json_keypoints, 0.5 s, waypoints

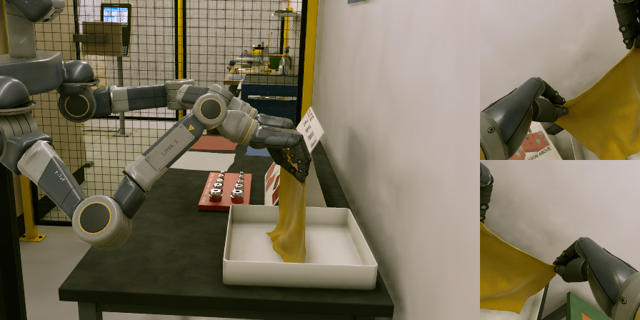R 700 -177 238, 45 3 -89, 89 7 45, 0, tips 16 45 123, 22 53 127, 5 46 125, -12 47 122, -28 49 110. L 694 18 220, 45 -2 -89, -89 6 -45, 0, tips 18 -39 126, 24 -52 126, 6 -48 125, -11 -43 56, -22 -42 51. Base. Camera 613 -1204 554, -4 96 -27, 100 5 2
{"right": {"points": [645.7, -179.8, 344.8, 690.8, -177.5, 233.2, 708.6, -176.1, 242.2], "thumb": [15.9, 45.1, 123.3], "index": [22.3, 53.2, 126.5], "middle": [4.7, 46.2, 125.5], "ring": [-12.3, 47.0, 121.8], "little": [-27.8, 49.3, 109.6]}, "left": {"points": [640.8, 21.1, 326.8, 685.4, 18.9, 215.0, 703.3, 17.7, 224.0], "thumb": [17.9, -38.6, 125.7], "index": [23.9, -51.8, 126.2], "middle": [6.3, -47.8, 124.7], "ring": [-10.5, -42.8, 56.5], "little": [-21.7, -42.0, 51.3]}, "base": [0.0, 0.0, 0.000]}

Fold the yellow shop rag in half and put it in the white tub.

{"right": {"points": [681.5, -179.7, 330.8, 727.6, -177.3, 219.5, 745.4, -176.2, 228.7], "thumb": [20.7, 79.3, 102.5], "index": [17.9, 27.1, 113.9], "middle": [4.9, 35.5, 118.5], "ring": [-12.3, 46.9, 121.8], "little": [-27.7, 49.2, 109.6]}, "left": {"points": [678.0, 21.7, 312.4, 724.2, 19.3, 201.2, 742.1, 18.2, 210.5], "thumb": [16.8, -58.1, 118.6], "index": [20.9, -40.8, 122.3], "middle": [5.5, -42.1, 121.7], "ring": [-10.8, -43.0, 56.2], "little": [-21.6, -41.4, 51.9]}, "base": [-0.1, 0.0, 0.000]}
